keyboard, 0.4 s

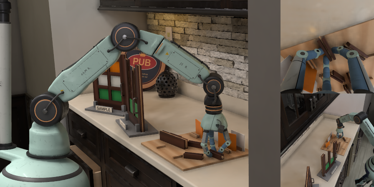R 237 591 1607, -1 100 1, -92 -1 40, 19, tips 0 -17 144, 18 11 146, -13 4 144. Base. Camera 615, -1 22 98, 100 5 0

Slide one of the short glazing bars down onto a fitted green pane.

> x15 index 0 -1 0 middle -1 3 1
